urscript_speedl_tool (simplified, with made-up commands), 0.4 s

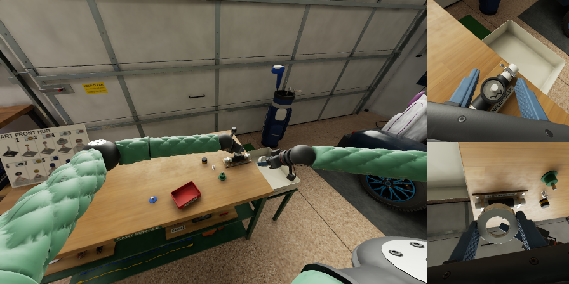R 265 543 519, -40 73 56, -83 -3 -56, 55. L 155 580 670, 49 67 55, 75 0 -66, 56. Head -14 38. Camera 698, 0 62 78, 100 0 0

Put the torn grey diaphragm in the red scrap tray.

right: speedl(in_tool([-0.001, 0.001, 0.001, 0.00, 0.00, 0.00]), a=5)
right: rq_move(152)
left: speedl(in_tool([-0.042, -0.002, 0.037, 0.00, 0.00, 0.00]), a=5)
left: rq_move(196)
set_head([0.00, 0.00])
